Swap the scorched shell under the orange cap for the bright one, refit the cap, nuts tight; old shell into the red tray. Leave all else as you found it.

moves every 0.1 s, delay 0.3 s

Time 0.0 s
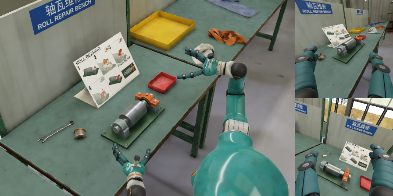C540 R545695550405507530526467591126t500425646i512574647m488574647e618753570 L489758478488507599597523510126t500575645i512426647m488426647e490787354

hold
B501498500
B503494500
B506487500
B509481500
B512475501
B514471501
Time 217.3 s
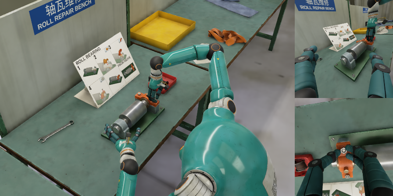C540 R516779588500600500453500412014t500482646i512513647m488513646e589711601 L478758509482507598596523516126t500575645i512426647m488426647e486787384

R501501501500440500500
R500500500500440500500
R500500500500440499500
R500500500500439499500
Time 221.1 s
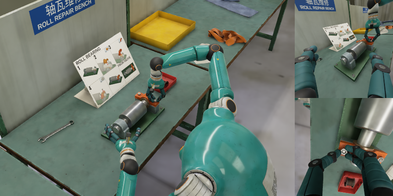C540 R516780588500600500406500533008t500485645i512511646m488510646e589712602 L478758509482507598596523516126t500575645i512426647m488426647e486787384

R499500500500556500500t500507498
R499500500500557500500t500508497i500494498m500496498e500502501
R500500500500557501500
R500501501500558501500t500505498i500498500m500497499
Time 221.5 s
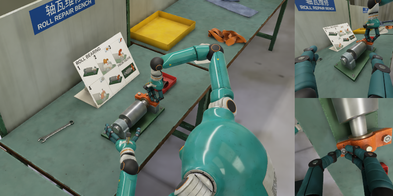C540 R516780588500600500450500587007t500485645i512511646m488509646e589711602 L478758509482507598596523516126t500575645i512426647m488426647e486787384

R500501501500557500500t500503499i500499500m500498500
R500502501500557500500
R500502501500557500500
R501502500500557500500
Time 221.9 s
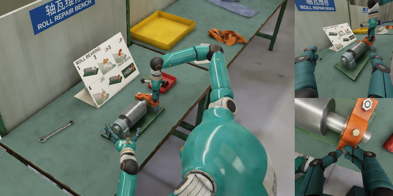C540 R516780588500600500533500594003t500488644i512508645m488508645e589712602 L478758508482507598596523516126t500575645i512426647m488426647e485787384

R501502500500556500500
R501502500500557500500
R500502500500557500500
R500502500500557500500e501503502
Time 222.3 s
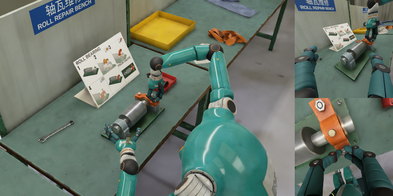C540 R516780588500600500592500538004t500487644i512508645m488508646e589711602 L478758509482507598596523516126t500575645i512426647m488426647e485787384

R501502500500557500500
R501502500499557500500t500503499i500498499m500497499
R500502500500556501500
R500502500500557501500
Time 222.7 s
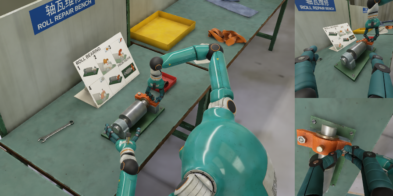C540 R516780589500600500590500456003t500488644i512508645m488508646e589712602 L478758509482507598596523516126t500575645i512426647m488426647e486787384

R500502500500557500500
R500502500499557500500
R500502500499557500500
R500502500500557500500
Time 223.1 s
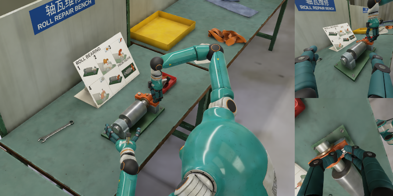C540 R516780589500600500527500404003t500488644i512508645m488508646e589711602 L478758509482507598596523516126t500575645i512426647m488426647e486787384

R500502500500554500500
R500502500500533500500
R500502500500512500500
R499502500500502500500
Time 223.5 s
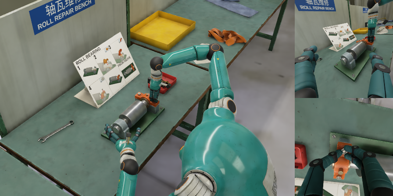C540 R516780588500600500446500416003t500488644i512508645m488508646e589711601 L478758509482507598596523516126t500575645i512426647m488426647e486787384

hold
Ri500499500m500498499
R500501500t500501500i500501501m500501500
R500500500500498500500t500497501i500506501m500506501
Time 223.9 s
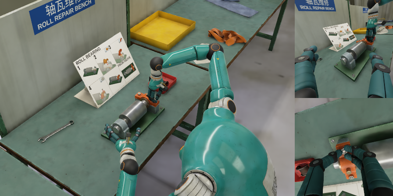C540 R516780588500600500430500429003t500488644i512508645m488508646e589711601 L478758509482507598596523516126t500575645i512426647m488426647e486787384

R500499500500492500500t500494501i500509501m500509501
R499498500500483500500t500494501i500509501m500509501
R500498500500465500500
R500499500500449500500
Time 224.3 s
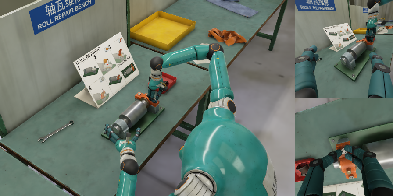C540 R516780589500600500433500425010t500485645i512512646m488512646e589711601 L478758509482507598596523516126t500575645i512426647m488426647e486787384

R500500500500442500500m500501500e500503501
R500500500500440499500
R500500500500440499500
R500500500500440500500
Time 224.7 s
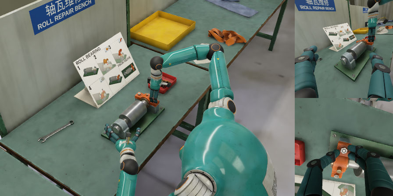C540 R516779588500600500494500400019t500481646i512518647m488518647e589711602 L478758509482507598596523516126t500575645i512426647m488426647e486787384

R500500500500440500500
R500500500500440500500
R500500500500440500500
R500500500500440500500
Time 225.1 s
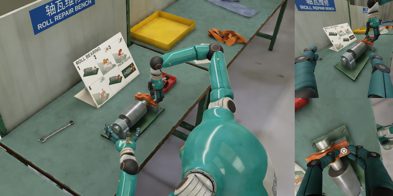C540 R516779588500600500574500432019t500481646i512518647m488518647e589711602 L478758509482507598596523516126t500575645i512426647m488426647e486787384

R500500500500440500500
R500500500501439500500e499503501
R500500500501440500500
R500501500500440499500
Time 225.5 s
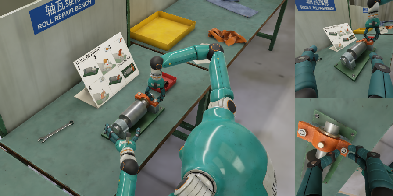C540 R516779588500600500599500515019t500481646i512518647m488518647e589711602 L478758509482507598596523516126t500575645i512426647m488426647e486787384

R500500500500440499500
R500500500500440500500
R500500500500440500500
R500500500500440500500
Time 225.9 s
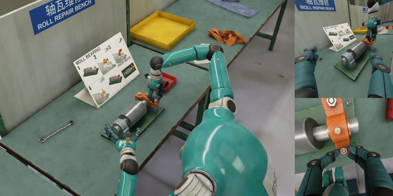C540 R516779589500600500550500587019t500481646i512518647m488518647e589711602 L478758509482507598596523516126t500575645i512426647m488426647e486787384

R500500500500440500500
R500500500500440499500
R500501500500439499500
R500502500500442500500e501504502
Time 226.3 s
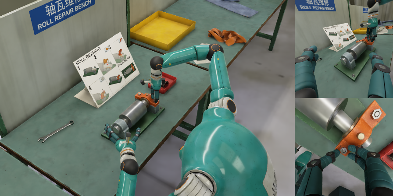C540 R516779589500600500464500593019t500481646i512518647m488518647e589712602 L478758509482507598596523516126t500575645i512426647m488426647e486787384

R500503500500455500500
R501504500500469500500
R499502500500483500500
hold
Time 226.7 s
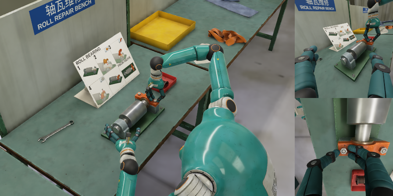C540 R516780588500600500408500539019t500481646i512518647m488518647e589712602 L478758509482507598596523516126t500575645i512426647m488426647e486787384

hold
hold
Rt500505500i500495500m500496500
hold
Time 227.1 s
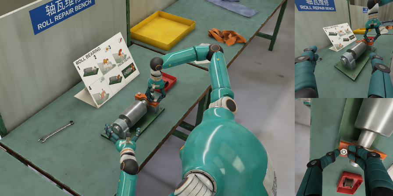C540 R516781588500600500403500525019t500481646i512518647m488516646e589712602 L478758509482507598596523516126t500575645i512426647m488426647e486787384

Rt500505500i500495500m500496500
Rt500500499i500495500m500495500
Rt500499499i500495500
Ri500494499m500495500
Ri500500499m500495500
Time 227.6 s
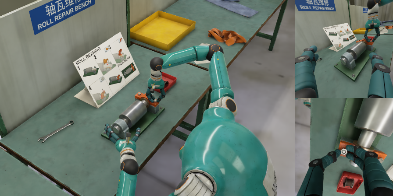C540 R516780588500600500403500525011t500484646i512513647m488512646e589712602 L478758509482507598596523516126t500575645i512426647m488426647e486787384

R501500500500501500500i500499500m500499500
R501500500500508500500t500504499i500497499m500499499
R501500500500518500500t500507498i500494498m500496498
R500500500500534500500t500505498i500495498m500496498
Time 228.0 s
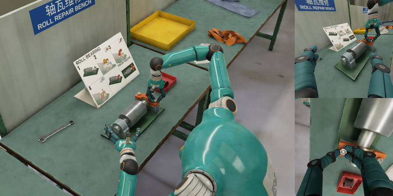C540 R516780589500600500403500525010t500482645i512511647m488509647e589712602 L478758509482507598596523516126t500575645i512426647m488426647e486787384

R500500500500548500500t500505498i500494498m500496498
R500500500500555500500
R500500500500556500500t500505498m500496498
R500500500500556500500t500506498i500494497m500496498
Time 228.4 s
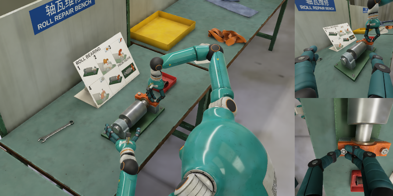C540 R516780589500600500425500567008t500484645i512510647m488509646e589712602 L478758509482507598596523516126t500575645i512426647m488426647e486787384

R500501500500557501500i500495498
R500501500500557501500t500503499i500496498m500498499
R500501500500556500500i500499500e500503501
R500501500500556500500m500498500
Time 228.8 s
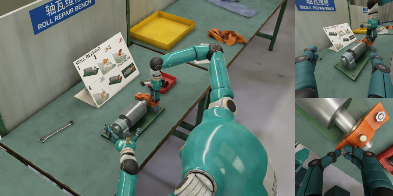C540 R516780589500600500500500600005t500486644i512507645m488508645e589711602 L478758509482507598596523516126t500575645i512426647m488426647e486787384

R501502500500556500500
R500502500500557500500
R500502500500557500500
R500502500500556501500t500503499m500497499
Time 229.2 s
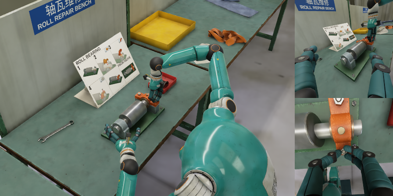C540 R516780589500600500574500568004t500486644i512507645m488508646e589712602 L478758509482507598596523516126t500575645i512426647m488426647e485787384

R500501500500556501500
R500501500500557500500i500498500
R500502500499556500500
R499502499499556501500i500498500
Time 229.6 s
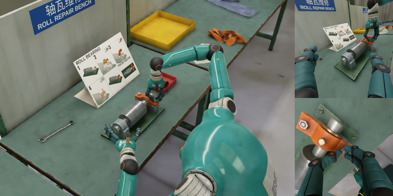C540 R516780589500600500600500490004t500486644i512507646m488508646e589711602 L478758509482507598596523516126t500575645i512426647m488426647e485787384

R499502499500556501500
R498502499500556500500e499502501
R498502499500557500500
R498502499500557501500t500502500m500494498
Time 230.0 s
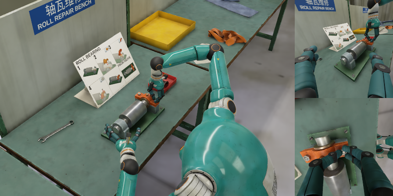C540 R517780589500600500560500420001t500488643i512502644m488510646e589711602 L478758509482507598596523516126t500575645i512426647m488426647e485787384

R498502499500553501500t500501500
R498502500499533501500
R498502501500512500500
R498502501500502500500
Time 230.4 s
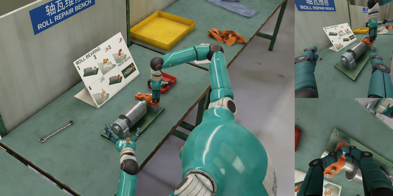C540 R517780588500600500482500402000t500489643i512501644m488510646e589711602 L478758508482507598596523516126t500575645i512426647m488426647e486787384

hold
Rt500501500i500503501
Rt500499501i500506502m500498499
R498500501500499500500t500495502i500513503m500504500
R498491501t500492502i500517503m500508500
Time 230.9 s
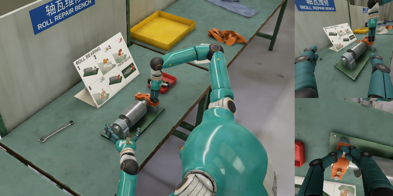C540 R517780588500600500471500404000t500489643i512501644m488509646e589711602 L478758508482507598596523516126t500575645i512426647m488426647e486787384

R498481501t500492502i500517503m500508501
R499477500i500512502
R500480499t500498500i500504500m500503500
R500488500500500500500
hold
